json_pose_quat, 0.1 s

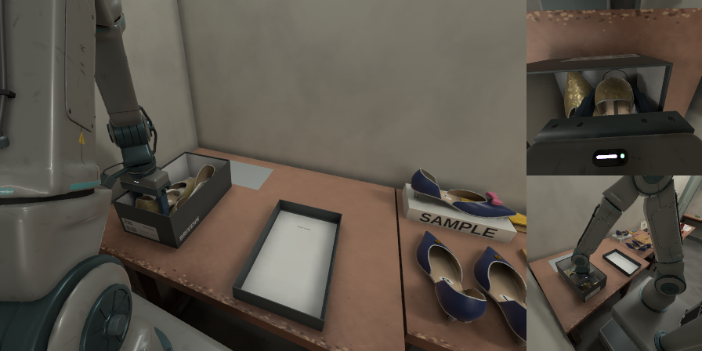R 362 253 34, -1 0 -100, -12 99 0, 62. Base. Camera 43 -219 449, 77 37 -52, 44 -90 1
{"arm": {"position": [0.362, 0.253, 0.034], "rotation": [0.004, 0.061, -0.998, 0.000], "gripper": 0.062}, "base": [0.000, 0.000, 0.000]}

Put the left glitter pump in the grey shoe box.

{"arm": {"position": [0.362, 0.253, 0.047]}}
